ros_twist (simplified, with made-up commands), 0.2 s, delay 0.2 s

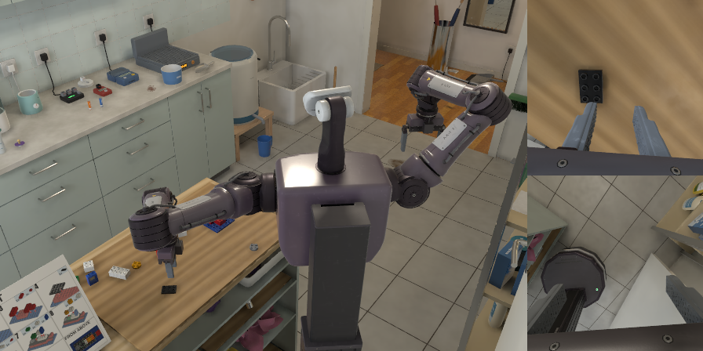R 421 -380 336, 0 0 -100, 0 -100 0, 110. L 152 482 72, 0 0 -100, 100 -8 0, 40. Base. Camera -1078 221 1270, 82 -3 -56, -5 -100 -2

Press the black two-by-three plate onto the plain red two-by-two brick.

right_twist: {linear: {x: 0.000, y: 0.000, z: 0.000}, angular: {x: 0.00, y: 0.00, z: 0.00}}
right_gripper: {position: 0.110}
left_twist: {linear: {x: -0.037, y: 0.015, z: -0.001}, angular: {x: 0.00, y: -0.02, z: 0.07}}
left_gripper: {position: 0.040}
cmd_vel: {linear: {x: 0.000, y: 0.000}, angular: {z: 0.00}}
